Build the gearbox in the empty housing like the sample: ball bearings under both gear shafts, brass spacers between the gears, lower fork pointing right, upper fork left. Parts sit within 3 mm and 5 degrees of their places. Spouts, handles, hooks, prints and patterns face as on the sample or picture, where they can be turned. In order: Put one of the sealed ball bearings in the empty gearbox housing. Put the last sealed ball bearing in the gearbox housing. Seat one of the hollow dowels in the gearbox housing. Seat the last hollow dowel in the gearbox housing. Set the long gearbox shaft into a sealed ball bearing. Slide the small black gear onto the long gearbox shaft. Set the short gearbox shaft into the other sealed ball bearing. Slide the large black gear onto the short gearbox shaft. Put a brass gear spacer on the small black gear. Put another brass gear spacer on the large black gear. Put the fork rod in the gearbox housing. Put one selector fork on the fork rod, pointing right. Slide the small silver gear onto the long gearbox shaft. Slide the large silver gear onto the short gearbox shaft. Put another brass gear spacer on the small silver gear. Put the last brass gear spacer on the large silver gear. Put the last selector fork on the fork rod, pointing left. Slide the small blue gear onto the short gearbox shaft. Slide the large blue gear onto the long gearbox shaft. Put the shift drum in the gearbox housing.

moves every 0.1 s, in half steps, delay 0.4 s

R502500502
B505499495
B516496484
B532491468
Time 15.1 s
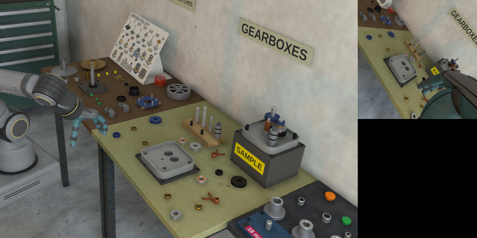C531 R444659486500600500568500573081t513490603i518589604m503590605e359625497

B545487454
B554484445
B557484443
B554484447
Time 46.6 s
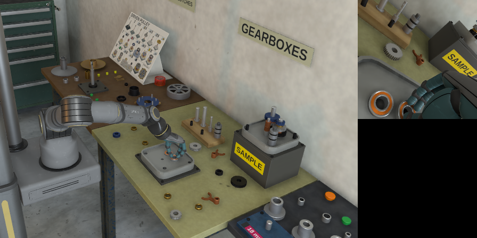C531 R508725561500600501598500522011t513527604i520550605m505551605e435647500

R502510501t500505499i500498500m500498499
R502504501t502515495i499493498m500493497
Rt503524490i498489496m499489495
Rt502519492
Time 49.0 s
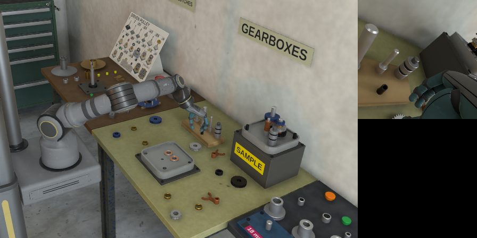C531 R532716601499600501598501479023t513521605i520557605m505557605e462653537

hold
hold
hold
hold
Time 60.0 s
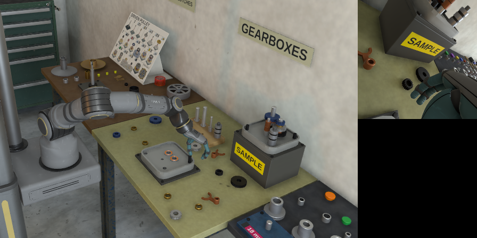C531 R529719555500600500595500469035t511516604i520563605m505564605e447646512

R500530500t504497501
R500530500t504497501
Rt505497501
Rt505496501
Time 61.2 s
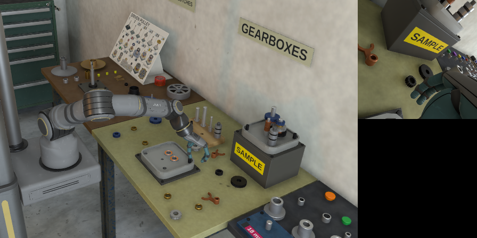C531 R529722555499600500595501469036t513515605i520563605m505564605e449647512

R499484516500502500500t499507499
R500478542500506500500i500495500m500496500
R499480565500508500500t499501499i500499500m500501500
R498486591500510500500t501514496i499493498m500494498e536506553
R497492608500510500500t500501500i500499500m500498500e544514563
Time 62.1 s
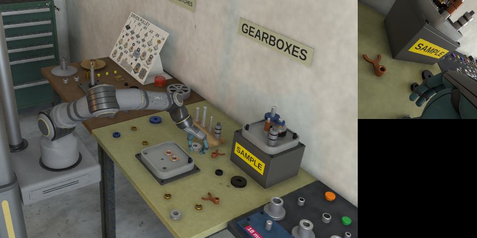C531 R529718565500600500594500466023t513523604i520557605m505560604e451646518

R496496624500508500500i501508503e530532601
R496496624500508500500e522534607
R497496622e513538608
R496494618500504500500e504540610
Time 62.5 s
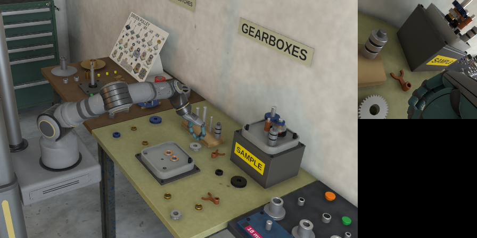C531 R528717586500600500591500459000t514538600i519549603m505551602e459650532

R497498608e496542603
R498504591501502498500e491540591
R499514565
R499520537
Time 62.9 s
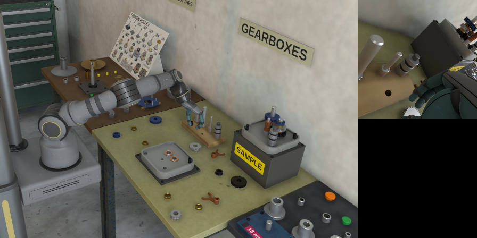C531 R527716608500600500589500455022t512522604i520557606m505557605e464656551

R499518516
hold
R500502500500500500500
hold
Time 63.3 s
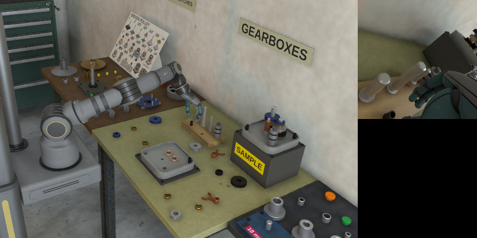C531 R527717625500600500589500454023t512521605i520557606m505557605e463663567

hold
R501514496
R501528496
R501536496
R501532498
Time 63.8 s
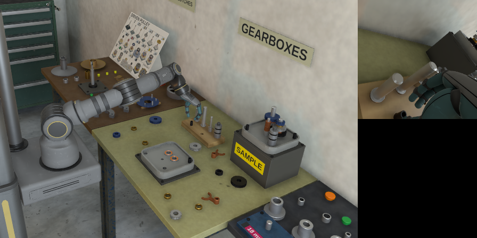C531 R527719628500600500589500454023t512521605i520557606m505557605e462665570

R501524498
R501516498
R501508498
hold
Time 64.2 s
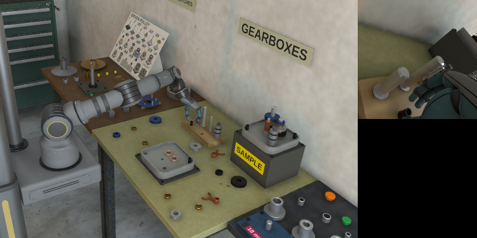C531 R527724627500600500589500454023t512521605i520557606m505557605e463666569

hold
hold
hold
hold
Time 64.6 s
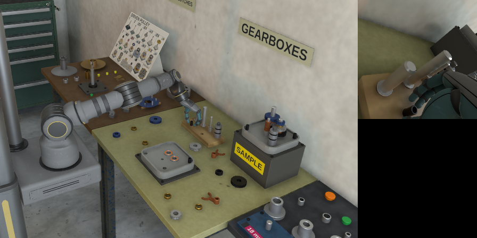C531 R527727627500600500589500454023t512521605i520557606m505557605e463667569

hold
R499500498
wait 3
R500498500t500504500i500496500m500497500
Rt500506500i500494500m500495500
Ri500494500
Rt500505500i500493500m500495500
Rt500505500i500493500m500495500
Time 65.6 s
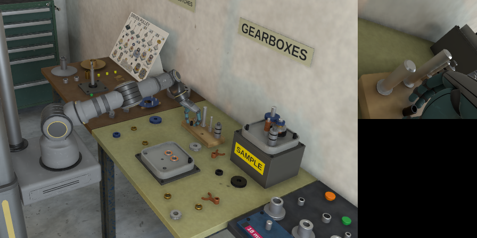C531 R527727627500600500589500454023t512521605i520557606m505557605e463667569

Rt500505500i500493499m500495500
Rt500503500i500495499m500495500
Rt500500499i499499499m500495500
Rt501503499i499498499m500499499
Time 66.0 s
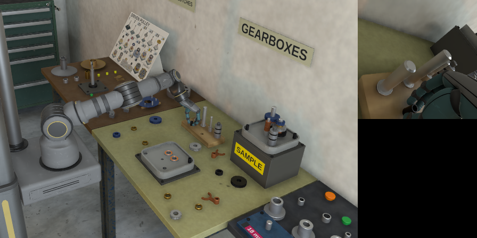C531 R527727627500600500589500454010t513528605i520549606m505551605e463667569

Rt501509498i499496499m500499499
Rt501514496i499494498m500498498
Rt501512497m500497498
R501498498t501510497i498494498m500496498
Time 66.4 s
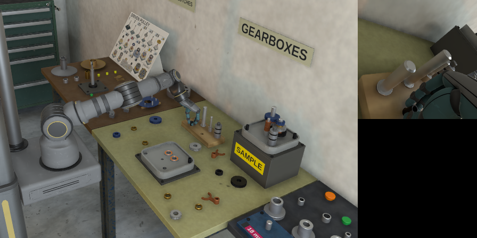C531 R527727627500600500589500454006t512528605i520546606m505546606e463667569

R501486498m500495498
R501470498
R501452498t501510497
R498442493
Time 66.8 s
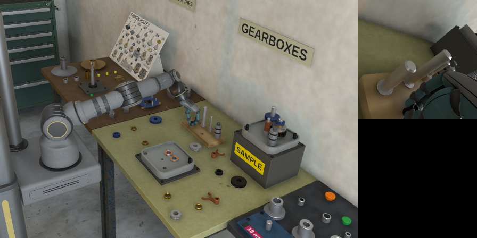C531 R527727627500600500589500454003t512531605i521545606m505547605e463667569

R484436478500504500500m500494497e498464472
R467440457500508500500e499452448
R446456429500512500500e499440420
R432476408500516500500t501512496i498493497e491434405
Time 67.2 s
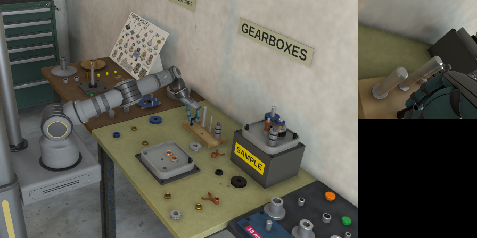C531 R527721627500600500589500454003t512531605i520546606m505547605e463665569

R422492397499518502500t501513495e484436401
R419498394499518502500m499493497e474440405
R419500394499518502500e466444410
R417500394499518502500e457446414
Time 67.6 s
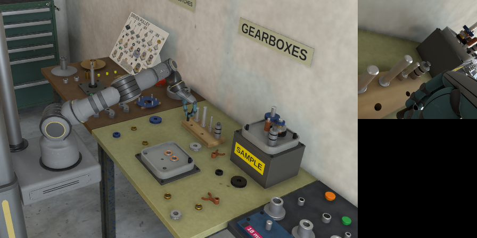C531 R520712619501600500586499449003t512531605i520546606m506547605e463657561

R417502394499518502500e449450420
R419502396499518502500e443452424
R419502396499518502500e437458427
R422500399499518502500e433464430
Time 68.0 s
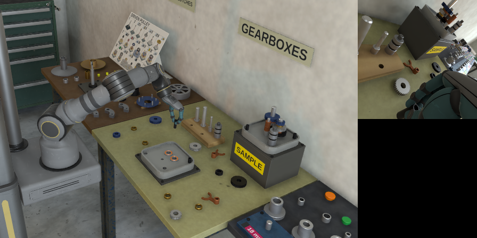C531 R506712601501600501580499441003t512531604i520545605m505547605e459646544

R428504407499518502500e436474435
R439508419499516502500e446482444
R455518442e465492462
R473524465499506502500e485498479
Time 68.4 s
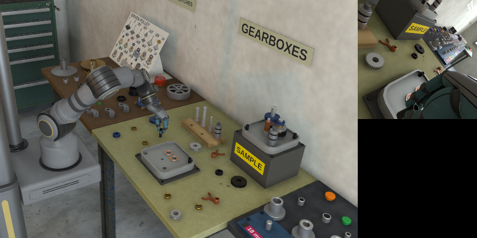C531 R492712582501600501574500432003t512531604i520545605m505547605e449637530

R488520484
hold
hold
hold
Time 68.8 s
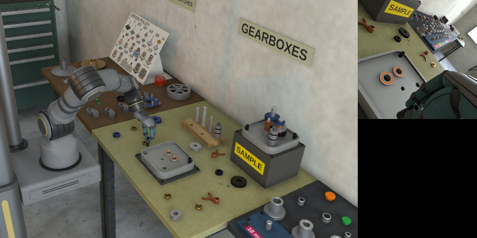C531 R482714569501600500568500427003t512531604i520545605m505547605e439634520

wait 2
R502500501
hold
Rt501511496i499494498m500493496
R502500501
hold
Rt501510497i499495498
Rt500508498i499496499m499494498
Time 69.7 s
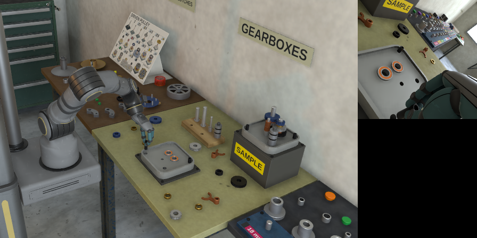C531 R481716568500600500567500426003t512531604i520545605m505547605e439634519

R499504502497500497500
R499512502490500493500
R499520504488500492500t501509497m500495497
R499522502
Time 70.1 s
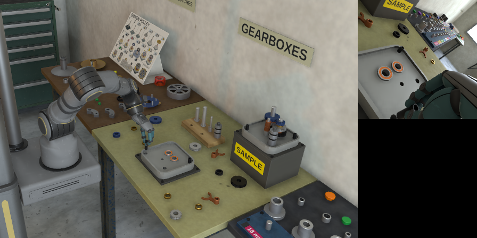C531 R481716568500600500567500426003t512531604i521545606m505547605e439634519

R499520502
R500514500
R502510501
R502506501
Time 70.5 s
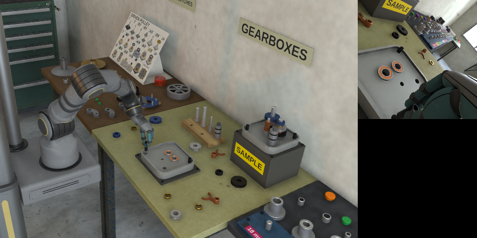C531 R481718568503600496567495426003t512530605i521544606m505547605e440633523

R502506499
R501508498
R500508500
hold
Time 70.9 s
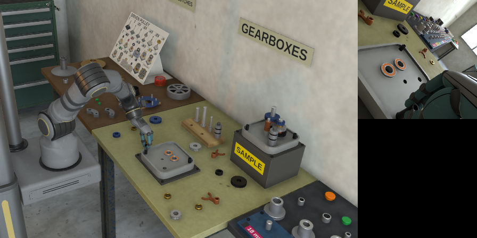C531 R481721568504600495567493426003t512531605i521545606m505547605e441633525

Rt501510497i498496498m500494497
Rt501511496i498495498
Rt501512496m500493497
hold
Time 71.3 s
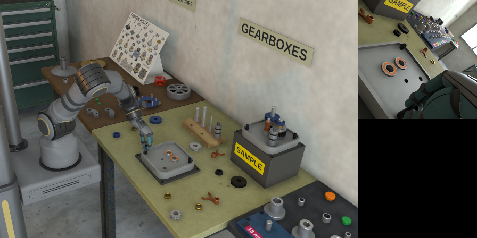C531 R481722568504600495567493426003t512531604i521544606m505547605e442634525

Rt500506498i499497499m500496498
Rt500499500i500499500m500499500
Ri500501500m500501500
Rt500498500i500502500m500502500
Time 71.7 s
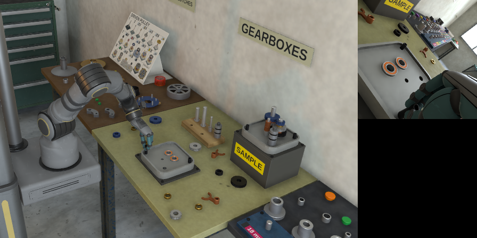C531 R481722568504600495567493426002t512531604i521545606m505547605e442634525

Rt500498500i500503500m500503500
Rt500498500i500503500m500503500
Rt500492500i500511499m500509500
Rt501488500i499515499m500513500
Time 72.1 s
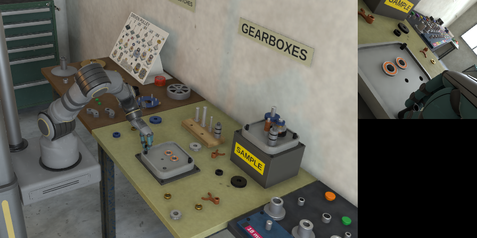C531 R481722568504600495567493426005t512529605i521545606m505548605e442634525

Rt501489500i499514500
hold
hold
Ri500501500
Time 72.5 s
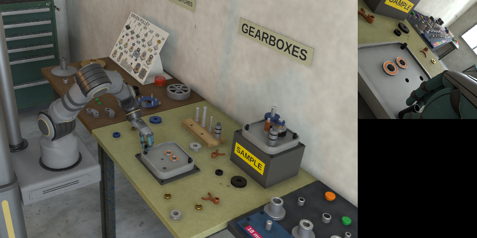C531 R481722568504600495567493426012t512526605i521550606m505552605e442634525

hold
hold
R502494499
R502482499505500504500
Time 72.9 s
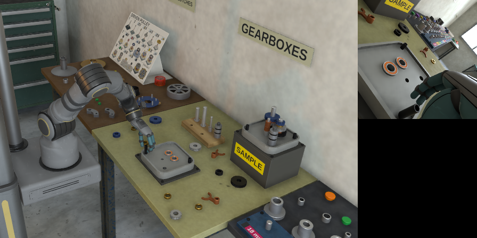C531 R481722568504600495567493426036t513515605i520564606m505563605e442634525

R502472499507500504500
R503466497510500507500
R509472490
R518480480e486506469
R522490475501500502500
R523498473
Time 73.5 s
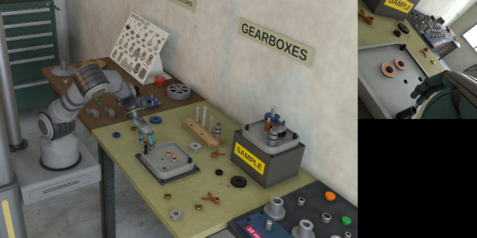C531 R481720568503600497567496426036t513515605i520564606m505563605e440633523

R517502480
R510504488
R505506497
R502512499
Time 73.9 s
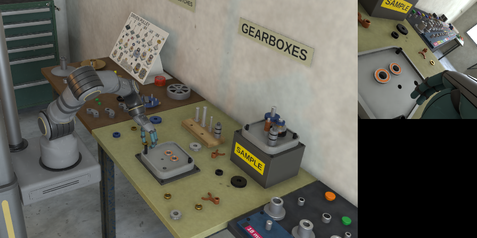C531 R483716566500600500567500426036t513515605i520564606m505563605e437634518

R502516501
R500518500
R500518500
R500518500
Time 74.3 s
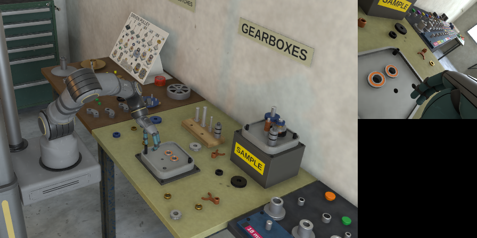C531 R485716563500600500567500426036t513515605i520564606m505563605e437634516

R500522500
R500524500
R500526500t500498500
R500528500
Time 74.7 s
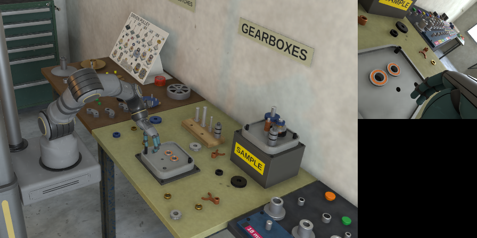C531 R485719563500600500567500426035t513516604i520564606m505563605e438634517

R500528500
R500528500t500497501
R500524500
hold
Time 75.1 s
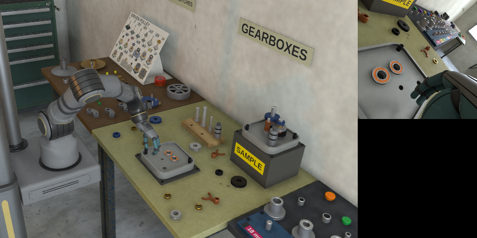C531 R485721563500600501567501426035t513516604i520564606m505563605e439635518

R501514498t500496502
R501502498e502502501
R499496498e498500499
R498496499t500496502
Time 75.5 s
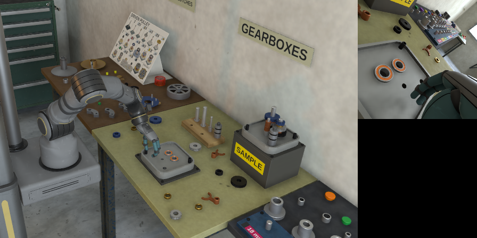C531 R485723563500600501567501426034t512516603i520564606m505563605e440635518

Rt500496501
hold
hold
R503490505498498499500t499501499i500497500m500497500
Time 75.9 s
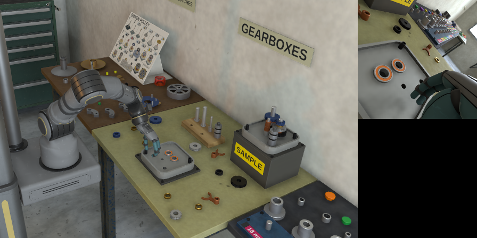C531 R485723563499600501567502426035t513516605i520564606m505563605e440636518

R509476511500494500500t500506499i500498500m500498500
R526468531501486498500t501514497i500494499m500495499
R544466549500478500500t502522494i499491498m500492497
R562468571500468500500t500498500i500499500m500499500e534514527
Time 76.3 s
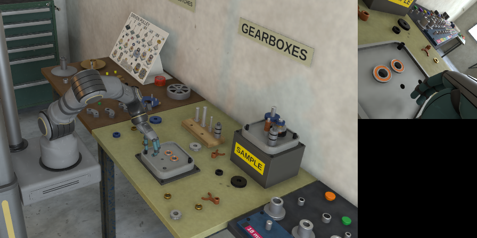C531 R485722563500600500567501426035t513515606i520564606m505563605e440635518

R573468585500462500500m500502501e543520530
R579468591500456500500e548526533
R580468593501456498500t499494501e547526537
R582468596501456498500e546528541
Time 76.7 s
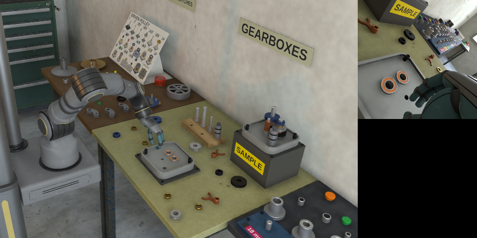C531 R490717569500600500574500433013t514531602i519556604m505556603e440635519

R582468596501456498500e546532543
R582466596501454498500e544534547
R582468596501454498500e544538549
R582466596502454499500e542542554
